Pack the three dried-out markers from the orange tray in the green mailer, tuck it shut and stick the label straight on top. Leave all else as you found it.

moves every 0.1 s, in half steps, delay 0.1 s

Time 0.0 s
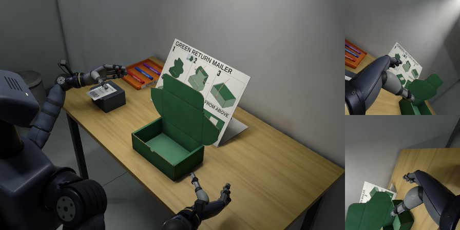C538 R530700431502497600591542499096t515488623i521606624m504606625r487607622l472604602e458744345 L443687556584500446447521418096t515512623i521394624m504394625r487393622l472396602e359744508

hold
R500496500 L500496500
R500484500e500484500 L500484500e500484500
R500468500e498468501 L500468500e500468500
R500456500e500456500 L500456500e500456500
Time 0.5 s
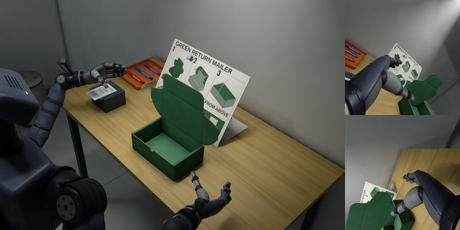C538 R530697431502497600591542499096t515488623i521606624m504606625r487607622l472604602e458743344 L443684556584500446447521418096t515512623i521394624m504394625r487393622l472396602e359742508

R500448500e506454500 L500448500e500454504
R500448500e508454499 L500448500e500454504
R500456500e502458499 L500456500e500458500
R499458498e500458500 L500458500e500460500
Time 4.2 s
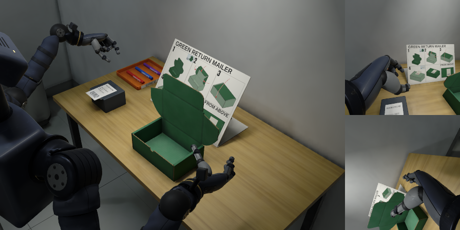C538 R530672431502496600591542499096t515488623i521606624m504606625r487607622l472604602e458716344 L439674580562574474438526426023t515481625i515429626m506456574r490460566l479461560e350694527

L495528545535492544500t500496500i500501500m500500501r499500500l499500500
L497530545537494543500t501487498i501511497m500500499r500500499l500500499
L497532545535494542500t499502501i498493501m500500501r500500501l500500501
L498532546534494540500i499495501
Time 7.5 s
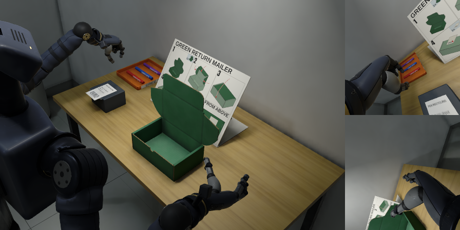C538 R538672416519497598589542484096t515488623i521606624m504606625r487607622l472604602e452716343 L439688600510597521428521434018t515476624i515431625m506456574r490460566l478461560e355686544

L451500497500494500500 B509500484
L449502497498494501500 B509500483
R499500498 L448500495498494501500 B509500483
L448498495501494502500 B509500483
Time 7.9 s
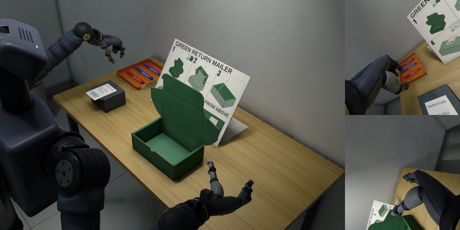C538 R540672411524497597589542480096t515488623i521606624m504606625r487607622l472604602e451716343 L440688600510597520428521434018t515476624i515431625m506456574r490460566l478461560e353686547

L446500496501494502500 B509500484
L445500497500494500500 B509500483
L447500498498494501500 B509500483
L449500497498494501500 B508500483
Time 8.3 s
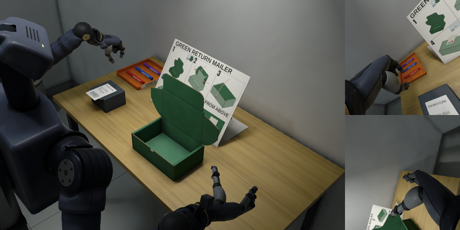C538 R542672407528497596587542476096t515488623i521606624m504606625r487607622l472604602e449715344 L440688600510597521428521434018t515476624i515431625m506456574r490460566l478461560e351685550

L447500498500492500500 B508500484
R500500500 L446500496500492500500 B509500484
L447500498500494500500 B509500485
L450502499498494501500 B508500485
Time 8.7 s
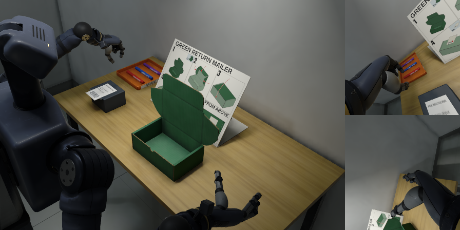C538 R544672402533497594586542471096t515488623i521606624m504606625r487607622l472604602e448715344 L439688600510597521428521434018t515476624i515431625m506456574r490460566l478461560e349683552

R501500502 L451500497498494501500 B508500485
L453498496500494500500 B508500485
R501498502 L455498497500494500500e456484482 B507500486
R502498504 L458500498500494500500e462492481 B507500487
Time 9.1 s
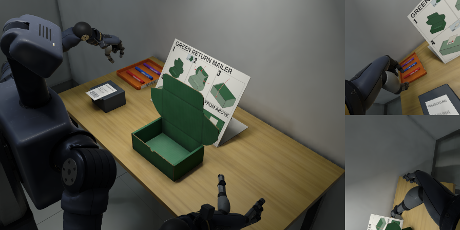C538 R545672398537497593585542468096t515488623i521606624m504606625r487607622l472604602e447716344 L439688600510597521428521434018t515476624i515431625m506456574r490460566l478461560e346678554

L458500498500494500500e470506480 B507500488
R502500504 L459500500 B506500488
L461502499499496503500 B506500489
R499500503500498500500 L462500498499494503500 B505500490
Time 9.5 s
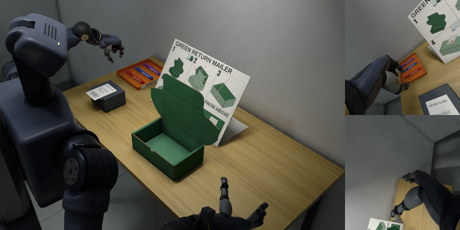C538 R546672396540497591584542465096t515488623i521606624m504606625r487607622l472604602e446715344 L439688600510597520428521434018t515476624i515431625m506456574r490460566l478461560e346679553

R502500504 L465498499500494500500e484516483 B505500491
L467500499500496500500e484514483 B505500491
R501500502 L471500499501496502500e488514486 B504500492
R500500504 L474502500e490514487 B503500493
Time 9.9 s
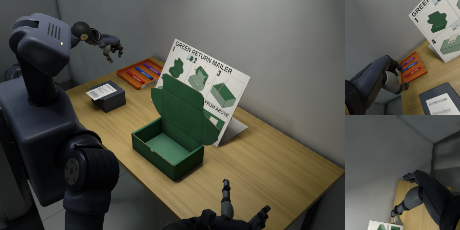C538 R547671394542497591583542463096t515488623i521606624m504606625r487607622l472604602e446715344 L438688600510597520429521433018t515476624i515431625m506456574r490460566l478461560e348683552

R500500504 L476500499500498500500e490514487 B503500495
R500500504500498500500 L478500500500496500500 B503500496
R502500506 L483500501 B502500496
L487500501 B502500496
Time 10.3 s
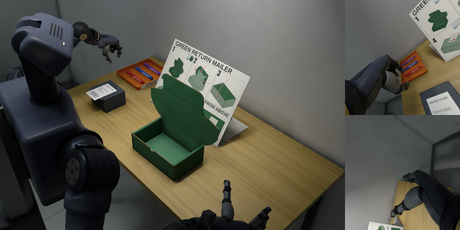C538 R548672393543497590583542462096t515488623i521606624m504606625r487607622l472604602e447716344 L436688600509597521429521433018t515476624i515431625m506456574r490460566l478461560e349686551

R501500502 L489500500500498500500
R502500504 L491500499
R502500506 L494498500
R500500504500498500500 L494498500
